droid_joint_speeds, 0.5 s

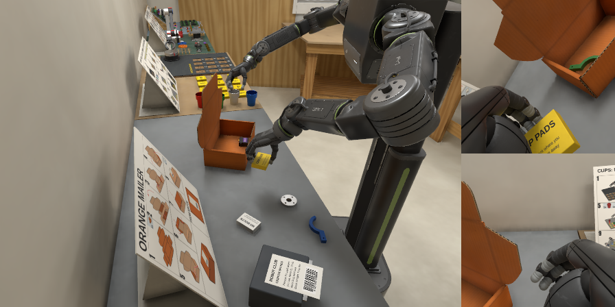R joints 36 70 -61 104 99 -20 22, 496 -226 974, -3 71 -71, 100 4 0, 33, tips 12 17 105, 18 62 105, 3 62 105, -11 63 102, -24 65 92. L joints 69 73 -109 133 15 -51 73, 392 226 928, 3 3 -100, -96 29 -2, 40, tips 12 -13 104, 18 -66 105, 4 -66 105, -11 -66 103, -23 -62 92. Torso joints 823. Base. Camera 428 978 1463, 7 -82 -57, -100 -8 -1

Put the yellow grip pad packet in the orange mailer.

[0.00, 0.00, 0.00, 0.00, 0.00, 0.00, 0.00, 0.59, 0.000, 0.000, 0.000, 0.000, 0.000, 0.000, 0.000, 0.000, 0.000, 0.000, 0.000, 0.000, 0.000, 0.000, 0.000, 0.21, -0.47, -0.07, -0.29, 0.38, 0.29, -0.57, 0.69, 0.000, 0.000, 0.000, 0.000, 0.000, 0.000, 0.000, 0.000, 0.000, 0.000, 0.000, 0.000, 0.000, 0.000, 0.000, 0.000, 0.000, 0.000, 0.000]
